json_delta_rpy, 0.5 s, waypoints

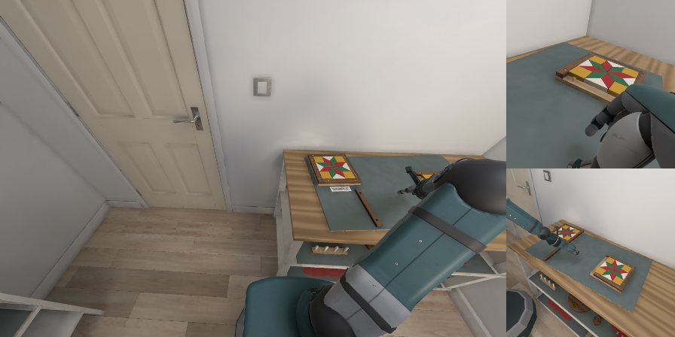R 513 -476 78, 48 6 -88, 15 -99 1, 21, tips 15 22 125, 15 72 125, 6 43 74. Base. Camera 21 177 680, 71 4 -71, 6 -100 0

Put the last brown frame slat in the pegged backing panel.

{"arm": {"position": {"x": -37.3, "y": 134.5, "z": -7.4}, "rotation": {"roll": 0.5, "pitch": -0.1, "yaw": 5.8}, "thumb": {"thumb_x": 0.0, "thumb_y": 0.0, "thumb_z": 0.1}, "index": {"index_x": -0.1, "index_y": -0.1, "index_z": 0.0}, "middle": {"middle_x": 0.0, "middle_y": 0.1, "middle_z": 0.2}}, "base": {"forward": -0.1, "left": 0.0, "turn_left": 0.0}}
